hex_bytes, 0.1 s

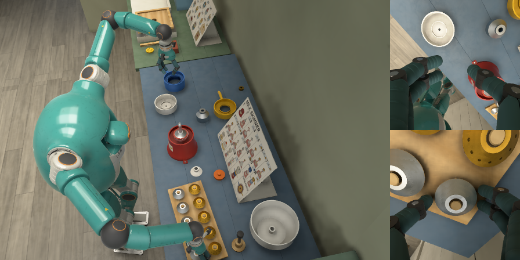R -49 1439 492, 1 100 0, 72 -1 -69, 61, tips 0 -39 146, 12 39 147, -12 38 147. L -177 1146 1313, 0 100 1, 89 0 -46, 33, tips 0 25 145, 12 -25 146, -12 -24 146. Base. Camera 1470, -3 78 63, 100 4 0

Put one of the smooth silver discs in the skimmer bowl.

80080080080080080098D80081B8018007DA8008007DA800800800800800800800BCD800800800800800800800800800800800800
